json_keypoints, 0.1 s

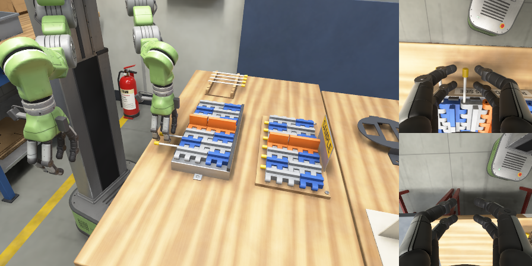R 343 -475 972, 0 0 -100, -25 97 0, 31, tips 19 -24 147, 18 24 147, -18 23 147, -18 -24 146. L 437 -158 897, 0 0 -100, -27 96 0, 33, tips 19 24 147, 18 -24 147, -18 -24 147, -18 24 147. Base. Camera 877 -775 1434, -37 73 -58, 88 47 3
{"right": {"points": [343.6, -474.3, 1091.7, 349.8, -499.4, 971.7, 337.0, -449.8, 971.6], "thumb": [18.5, -23.6, 146.7], "index": [18.4, 23.7, 146.5], "middle": [-18.4, 23.3, 146.6], "ring": [-18.4, -24.0, 146.4]}, "left": {"points": [436.6, -157.6, 1016.8, 430.1, -132.4, 896.7, 444.2, -183.2, 896.9], "thumb": [18.5, 24.3, 146.6], "index": [18.4, -24.4, 146.8], "middle": [-18.4, -24.3, 147.1], "ring": [-18.4, 24.1, 147.3]}, "base": [0.0, 0.0, 0.000]}

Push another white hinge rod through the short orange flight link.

{"right": {"points": [343.1, -474.2, 1091.8, 349.4, -499.2, 971.9, 336.6, -450.0, 971.7], "index": [18.4, 23.2, 146.4], "middle": [-18.4, 23.3, 146.5], "ring": [-18.4, -23.4, 146.7]}, "left": {"points": [402.5, -167.3, 1017.4, 395.8, -141.7, 897.4, 410.1, -193.4, 897.5], "thumb": [18.5, 24.6, 146.6], "index": [18.4, -25.2, 146.7], "middle": [-18.4, -24.7, 147.1], "ring": [-18.4, 24.8, 147.2]}, "base": [0.1, 0.0, 0.000]}
